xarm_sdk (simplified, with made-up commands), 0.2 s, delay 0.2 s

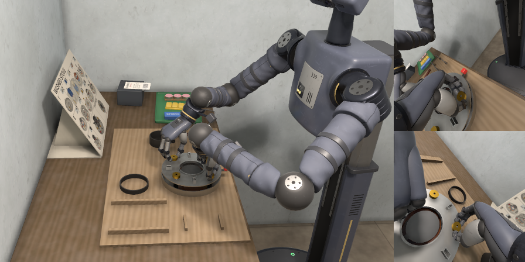R 522 -99 926, 0 0 -100, 97 26 0, 18, tips 14 30 124, 24 64 125, 6 62 124, -10 42 56, -22 42 51. L 427 27 927, 0 0 -100, 50 87 0, 18, tips 17 -30 124, 24 -62 125, 6 -63 125, -9 -41 57, -21 -41 51. Base. Camera 798 1145 1732, -24 -84 -48, -97 24 5
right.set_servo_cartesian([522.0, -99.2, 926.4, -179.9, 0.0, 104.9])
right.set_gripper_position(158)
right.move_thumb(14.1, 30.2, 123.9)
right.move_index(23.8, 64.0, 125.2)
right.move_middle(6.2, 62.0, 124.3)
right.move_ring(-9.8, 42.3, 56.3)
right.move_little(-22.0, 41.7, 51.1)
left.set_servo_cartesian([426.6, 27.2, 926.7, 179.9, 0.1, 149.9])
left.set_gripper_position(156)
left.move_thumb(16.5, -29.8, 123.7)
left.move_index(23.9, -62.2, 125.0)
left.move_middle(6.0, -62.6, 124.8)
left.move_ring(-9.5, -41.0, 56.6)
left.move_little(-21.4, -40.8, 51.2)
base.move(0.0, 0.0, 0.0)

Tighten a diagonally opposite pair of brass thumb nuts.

right.set_servo_cartesian([521.4, -97.0, 926.6, -179.9, 0.1, 116.9])
right.set_gripper_position(34)
right.move_thumb(15.5, 31.3, 124.2)
right.move_index(23.5, 63.1, 125.6)
right.move_middle(6.2, 60.8, 124.1)
right.move_ring(-9.8, 42.7, 56.1)
right.move_little(-21.5, 41.2, 51.3)
left.set_servo_cartesian([426.9, 26.2, 927.3, 180.0, 0.0, 160.4])
left.set_gripper_position(37)
left.move_thumb(16.1, -31.5, 123.7)
left.move_index(23.9, -61.2, 125.0)
left.move_middle(6.2, -61.7, 125.0)
left.move_ring(-10.1, -41.4, 56.0)
left.move_little(-21.1, -40.8, 51.0)
base.move(0.1, 0.0, 0.0)
